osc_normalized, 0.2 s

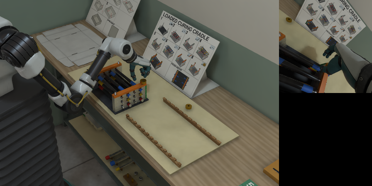R 541 -287 124, 0 0 -100, 97 -24 0, 36, tips 15 21 124, 24 72 125, 6 72 125, -10 41 66, -21 39 60. Base. Camera -617 -1262 1138, 62 52 -59, 64 -77 0

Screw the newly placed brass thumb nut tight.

[-0.117, -0.087, -0.002, 0.002, 0.003, 0.035, 0.27, -0.013, -0.003, 0.001, 0.000, 0.000, 0.000, 0.000, 0.000, 0.000, 0.000, 0.000, 0.000, 0.000, 0.000, 0.000, 0.000, 0.000, 0.000]
